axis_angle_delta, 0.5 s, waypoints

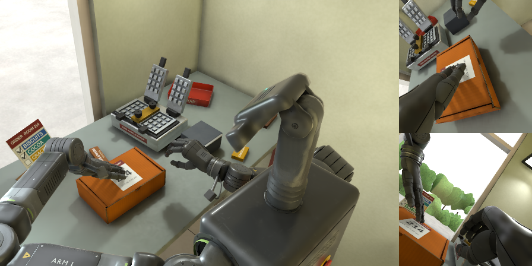R 442 -92 139, 78 22 -59, 57 16 81, 18, tips 15 30 125, 21 63 126, 4 63 125, -12 64 122, -27 66 109. L 498 137 92, -5 16 -99, -31 94 17, 30, tips 56 -104 74, 27 -143 97, 5 -155 100, -18 -144 98, -40 -123 85. Base. Camera -142 413 870, 53 -57 -63, -68 -73 8

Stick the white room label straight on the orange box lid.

right position: 0.0 0.0 0.0; rotation: -0.31 -0.18 -0.94 0.2; gripper: 1.8; thumb: -0.1 0.0 0.0; middle: 0.0 0.0 0.0; ring: 0.0 0.0 0.0; little: -0.1 -0.1 0.0
left position: -2.3 0.3 -1.8; rotation: 0.70 0.71 0.02 0.2; gripper: 3.0; thumb: -0.1 0.0 0.1; index: 0.0 0.0 -0.1; middle: 0.0 0.1 0.1; ring: 0.0 0.0 0.0
base: 0.0 0.0 0.0
